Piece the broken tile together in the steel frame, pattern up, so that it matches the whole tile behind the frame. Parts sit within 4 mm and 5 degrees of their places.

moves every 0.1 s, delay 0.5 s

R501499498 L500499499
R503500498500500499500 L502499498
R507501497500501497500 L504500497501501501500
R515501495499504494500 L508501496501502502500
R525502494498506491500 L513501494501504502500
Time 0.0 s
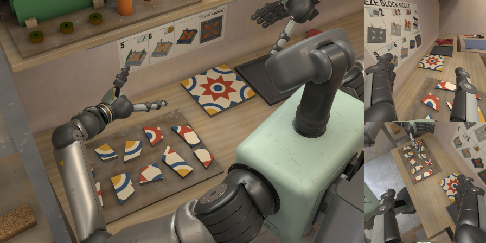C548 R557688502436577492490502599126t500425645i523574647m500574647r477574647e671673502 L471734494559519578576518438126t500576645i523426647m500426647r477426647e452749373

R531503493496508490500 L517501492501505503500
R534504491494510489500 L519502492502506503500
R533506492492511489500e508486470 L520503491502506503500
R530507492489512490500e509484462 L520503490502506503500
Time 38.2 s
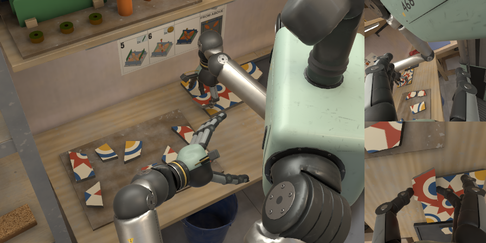C548 R526777534500600499471501596045t500467645i523579645m500529646r477584643e580744469 L526704415573525563543555428126t500576645i523426647m500426647r477426647e496714304

R541498527501537500500
R542498527501537500500
R542498527500534500500
R542500528500530499500
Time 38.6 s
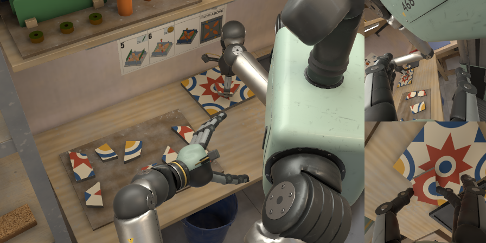C548 R544778546500600499529501596045t500467645i523579645m500529646r477584643e583743472 L526704415573525563543555428126t500576645i523426647m500426647r477426647e496714304

R541503528501521499500
R541507527501512499500
R536510523
R529510518501501500500
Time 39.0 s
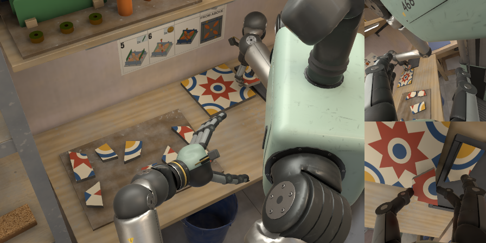C548 R560778557499600500571501571045t500467645i523579645m500529646r477584643e585742477 L526704415573525563543555428126t500576645i523426647m500426647r477426647e496714304

R519507511
R511504505
R505501501
hold
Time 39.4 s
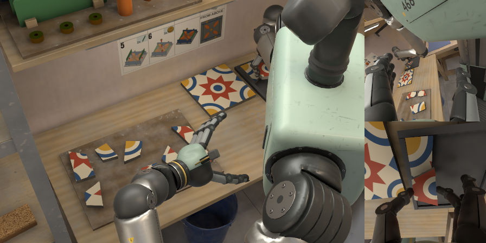C548 R578781569499600499588501548045t500467645i523579645m500529646r477584643e585740485 L526704415573525563543555428126t500576645i523426647m500426647r477426647e496714304

R501498499500500499500
hold
hold
hold
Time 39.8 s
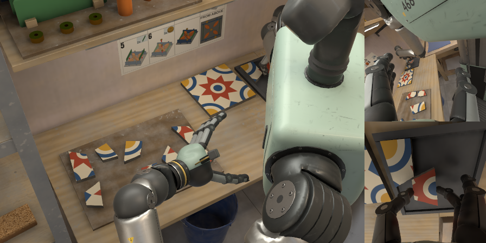C548 R585784573499600500588501548045t500467645i523579645m500529646r477584643e582739489 L526704415573525563543555428126t500576645i523426647m500426647r477426647e496713304

hold
hold
R500498498
hold
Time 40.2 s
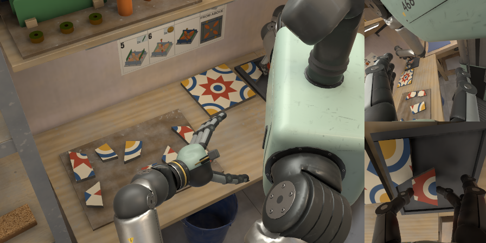C548 R585784574500600500588500548045t500467645i523579645m500529646r477584643e582739489 L526704415573525563543555428126t500576645i523426647m500426647r477426647e496714304

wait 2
R501501496501500501500
R501503494501500502500
R501503495501500502500
R501502498
R501505500
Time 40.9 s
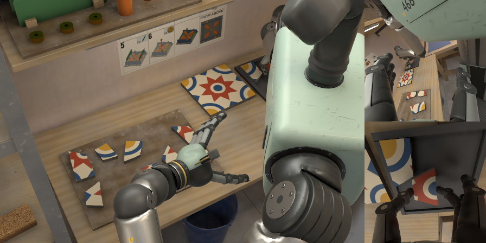C548 R585784573500600500588500548045t500467645i523579645m500529646r477584643e582739489 L526704415573525563543555428126t500576645i523426647m500426647r477426647e496714304

R501508500
R501508499
R501506498
R501504499
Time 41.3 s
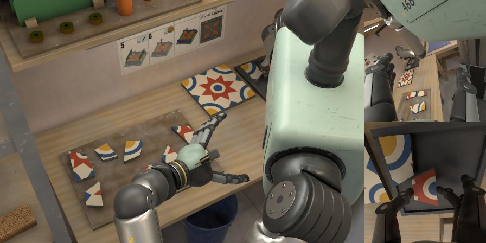C548 R585786572498600501588502548045t500467645i523579645m500529646r477584643e580740487 L526704415573525563543555428126t500576645i523426647m500426647r477426647e496714304

R501502499
hold
hold
hold
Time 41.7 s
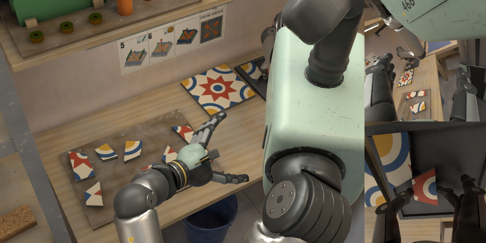C548 R585789572497600501588502548045t500467645i523579645m500529646r477584643e578741487 L526704415573525563543555428126t500576645i523426647m500426647r477426647e496714304

R501500499t500505500m500493499r500502499
Rt500501500m500499500r500501500
Rt500499500m500501500
hold
R501497499t500499500m500501500r500499500
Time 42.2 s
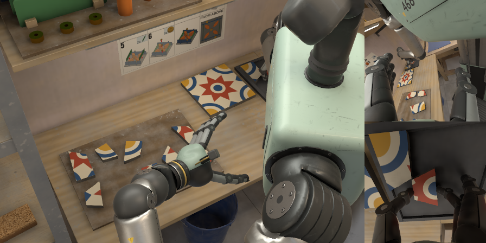C548 R585790572497600501588502548045t500467645i523579645m500529646r477584643e578741487 L526704415573525563543555428126t500576645i523426647m500426647r477426647e496714304

R501495499t500498500i500502499m500501500r500501500
R500491499t500494500i500505497m500506500r500503498
R499486498t500490500i500513492m500509500r500511493
R496481494t500492500i500514492r500512492
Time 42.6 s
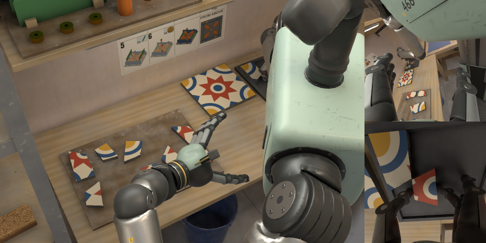C548 R585791572498600501588502548048t500466645i523579645m500531647r477585643e577741487 L526704415573525563543555428126t500576645i523426647m500426647r477426647e496714304

R490480488t500496500i500515490m500505500r500510493
R477483475500499500500i500511492r500506495e518501483
R467488464500496500500r500505496
R461493458500492500500
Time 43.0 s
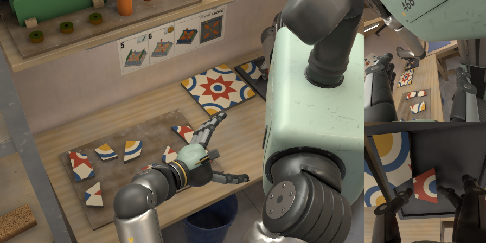C548 R585787572498600501588501548057t500461645i523584642m500536647r477588641e580740487 L526704415573525563543555428126t500576645i523426647m500426647r477426647e496714304

R459498456500488500500i500503497
R459500456499485500500r500504496
R459500456499483500500i500502498
R460500457499483500500i500503497r500503497
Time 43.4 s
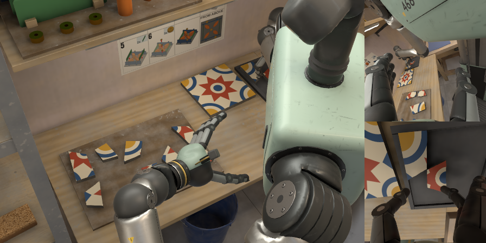C548 R576780563499600502587500550065t500457645i523599632m500541647r477597634e587741480 L526704415573525563543555428126t500576645i523426647m500426647r477426647e496713304

R461501457499483501500r500503498
R461501457499483501500
R460500458499482500500r500503497
R460500458499482500500i500504496
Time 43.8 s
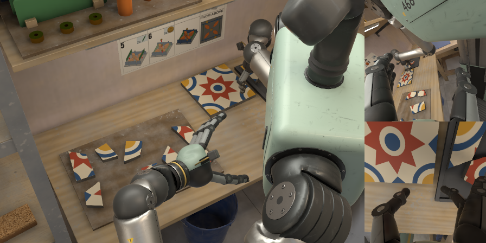C548 R557779544500600502574499567066t500457645i523600632m500541647r477599632e591742467 L526704415574525563543555428126t500576645i523426647m500426647r477426647e496713304

R460500458499483500500e504499505
R461500458499483500500e501500510
R461500459499482501500e496501512
R460500459499482501500e489503512
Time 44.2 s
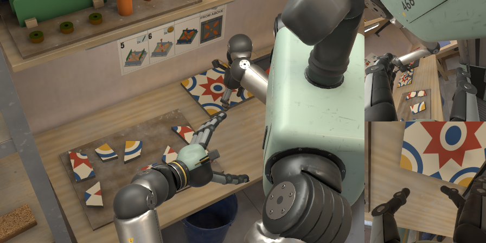C548 R539779525500600501553499585066t500457645i523600632m500541647r477602630e595741461 L526704415573525563543555428126t500576645i523426647m500426647r477426647e496713304

R460500459499483500500
R460500459499483500500
R460500460499483500500
R460500460500483500500
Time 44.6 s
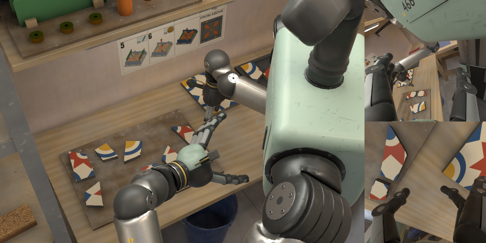C548 R521779507500600501529499596066t500457645i523600631m500541647r477603629e596740465 L526704415573525563543555428126t500576645i523426647m500426647r477426647e496714304

R460500460500483500500
R459501460499483500500
R460503461499484501500
R466504466499487501500
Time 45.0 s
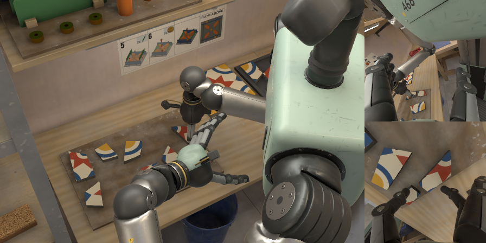C548 R502779488500600500503500600066t500457645i523600631m500541647r477603629e587742471 L526704415573525563543555428126t500576645i523426647m500426647r477426647e496714304

R473504473500489500500
R483503483500492500500
R491502491499494501500
R497501497
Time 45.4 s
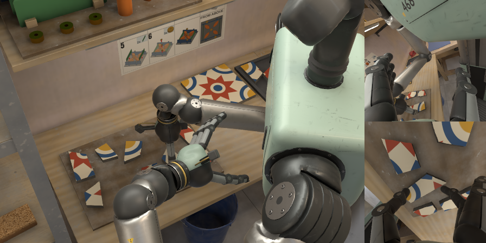C548 R484780470500600500478500597066t500457645i523600631m500541647r477603629e571745472 L526704415573525563543555428126t500576645i523426647m500426647r477426647e496714304

hold
hold
hold
hold
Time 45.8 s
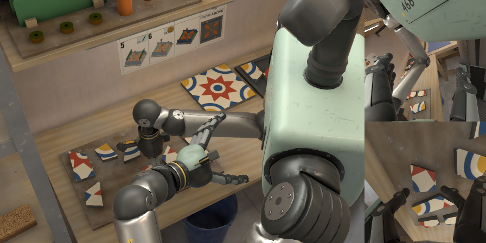C548 R475781461500600500465500594066t500457645i523600631m500541647r477603629e563745469 L526704414573525563543555428126t500576645i523426647m500426647r477426647e496714304

hold
hold
R502500501
hold
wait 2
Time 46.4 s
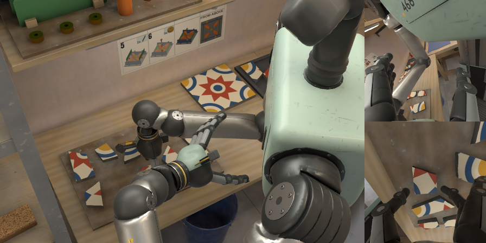C548 R475781461500600500464500593066t500457645i523600631m500541647r477603629e563745469 L526704414573525563543555428126t500576645i523426647m500426647r477426647e496714304

R499506501
R497512501500499500500
R498513500
R500510500
R501507500
R501504500
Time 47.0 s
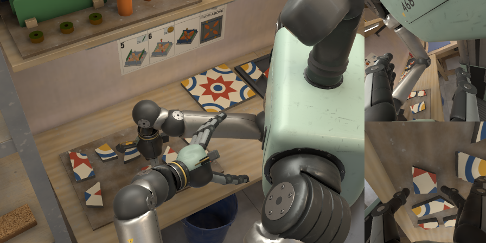C548 R475782462500600500464500593066t500457645i523600631m500541647r477603629e563745468 L526704414573525563543555428126t500576645i523426647m500426647r477426647e496714304

hold
hold
hold
Rt500503500i500502498m500497500
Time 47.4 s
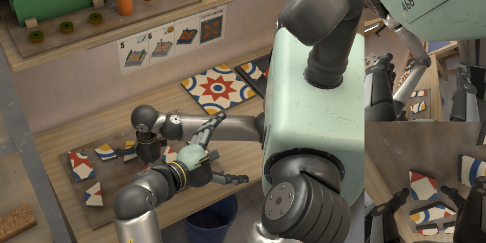C548 R474787462500600500464501593066t500457645i523600631m500541647r477603629e563745467 L526704414573525563543555428126t500576645i523426647m500426647r477426647e496714304

Rt500505500m500495500
hold
Rt500505500i500503497m500495500
Rt500499500m500495500
Rm500495500
Rt500502500m500498500
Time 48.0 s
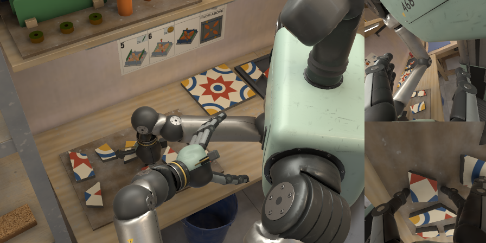C548 R474788462500600500464500593062t500459645i523600632m500539647r477603629e563745467 L526704414573525563543555428126t500576645i523426647m500426647r477426647e496714304

Rt500506500i500502498m500493499r500498502
Rt500510499i500499501m500489498r500494505
Rt500510499i500496503m500487497
R501497500t500511498i500494504m500486497r500494505
R501492500i500494504m500485497r500494505
